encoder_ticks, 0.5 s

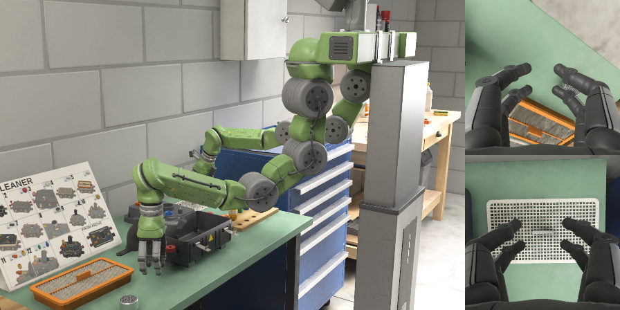R joints -9 25 44 19 154 75 -100, 725 -115 850, 42 -1 -91, -1 -100 1, 56, tips 18 -36 147, 18 35 147, -18 35 147, -18 -36 147. L joints 54 1 44 65 124 144 9, 342 560 866, 0 -1 -100, -51 86 -1, 30, tips 18 23 147, 18 -23 146, -18 -23 147, -18 23 147. Torso joints 719. Base. Camera -571 1535 1480, 55 -81 -23, -83 -56 1
1948,2329,2553,2264,3805,2897,905,56,18,-36,147,18,35,147,-18,35,147,-18,-36,147,2667,2058,2553,2792,3454,3684,2154,30,18,23,147,18,-23,146,-18,-23,147,-18,23,147,719,0,0,2048

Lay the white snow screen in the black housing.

1952,2331,2551,2264,3807,2896,903,56,18,-36,147,18,36,147,-18,36,147,-18,-36,147,2666,2057,2553,2794,3454,3684,2156,30,18,22,147,18,-24,146,-18,-23,146,-18,24,147,719,0,0,2048
